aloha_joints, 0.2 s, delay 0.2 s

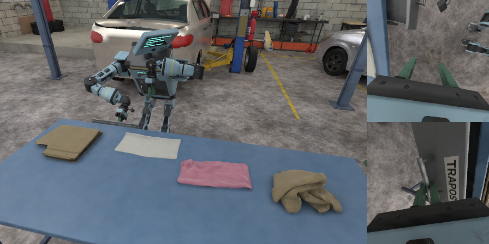R joints 110 30 -105 113 -161 79 10, 576 -97 723, 76 0 -64, 64 0 76, 11. L joints 141 36 -84 113 99 -97 -13, 478 134 959, 16 0 -99, -99 1 -16, 58. Torso joints 290. Base. Camera 1824 629 1588, -84 -17 -51, -21 98 2
[2.456, 0.632, -1.471, 1.971, 1.727, -1.690, -0.227, 0.53, 1.924, 0.518, -1.825, 1.971, -2.819, 1.372, 0.166, 0.10, 0.290, 0.000, 0.000, 0.000]

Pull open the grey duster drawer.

[2.458, 0.631, -1.470, 1.971, 1.729, -1.692, -0.226, 0.53, 1.914, 0.534, -1.850, 2.095, -2.845, 1.468, 0.213, 0.00, 0.290, 0.000, 0.000, 0.000]
